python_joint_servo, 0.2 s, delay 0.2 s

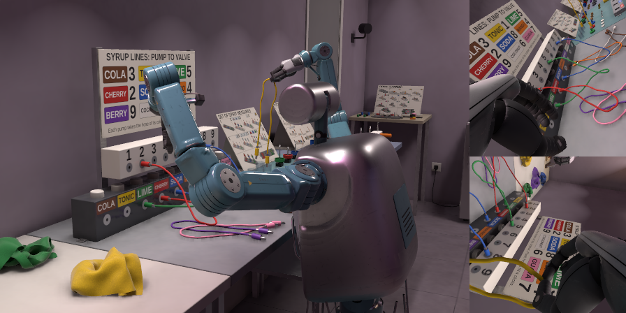R joints 129 65 -33 79 106 -101 -68, 475 -419 434, 83 -2 -56, 10 99 11, 0, tips 19 38 107, 20 52 108, 6 45 63. L joints 129 78 -58 93 126 -100 -17, 420 370 302, 9 -17 -98, -58 79 -19, 24, tips 15 -27 124, 24 -66 125, 6 -66 125. Torso joints 151. Base. Camera -338 1508 520, 44 -88 -18, -89 -45 0
right.servo_j([2.246, 1.137, -0.577, 1.376, 1.854, -1.759, -1.191])
right.gripper.move(0.000)
right.move_thumb(0.019, 0.038, 0.107)
right.move_index(0.020, 0.052, 0.108)
right.move_middle(0.006, 0.045, 0.063)
left.servo_j([2.255, 1.357, -1.010, 1.620, 2.203, -1.744, -0.294])
left.gripper.move(0.024)
left.move_thumb(0.015, -0.027, 0.124)
left.move_index(0.024, -0.066, 0.125)
left.move_middle(0.006, -0.066, 0.125)
torso.move(0.151)
base.move(0.000, 0.000, 0.000)

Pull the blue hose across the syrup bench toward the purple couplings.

right.gripper.move(0.001)
right.move_thumb(0.019, 0.047, 0.101)
right.move_index(0.021, 0.044, 0.103)
right.move_middle(0.006, 0.044, 0.063)
left.move_thumb(0.015, -0.028, 0.124)
left.move_index(0.024, -0.067, 0.125)
left.move_middle(0.006, -0.067, 0.125)
